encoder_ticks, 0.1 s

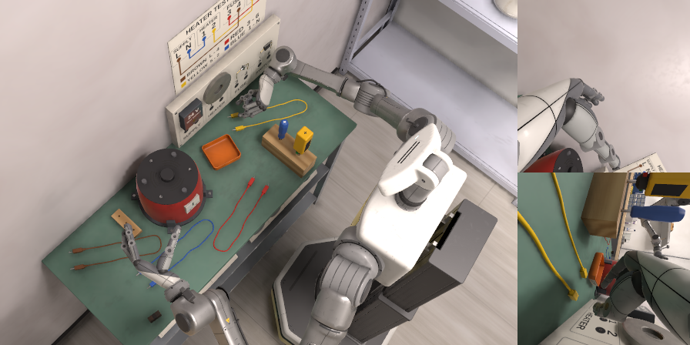R joints 32 33 -22 57 -69 77 19, 679 -181 66, 60 61 -51, -69 72 5, 19, tips 15 26 134, 17 75 136, 7 47 80, -11 43 72. L joints -16 59 21 135 40 -18 125, 527 416 447, 57 -81 15, -82 -57 3, 104, tips 9 10 133, 25 -112 135, 7 -113 135, -11 -113 131. Torso joints 774. Base. Camera 135 641 1755, 19 -36 -92, -81 -58 6
2416,2429,1802,2697,1260,2928,2262,19,15,26,134,17,75,136,7,47,80,-11,43,72,1863,2722,2286,3585,2504,1838,3469,104,9,10,133,25,-112,135,7,-113,135,-11,-113,131,774,0,0,2048

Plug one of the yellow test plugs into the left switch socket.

2420,2421,1799,2672,1261,2930,2243,16,15,29,134,16,71,136,6,47,80,-10,43,71,1864,2723,2286,3585,2504,1838,3469,104,9,10,133,25,-112,135,7,-113,135,-11,-113,131,774,0,0,2048
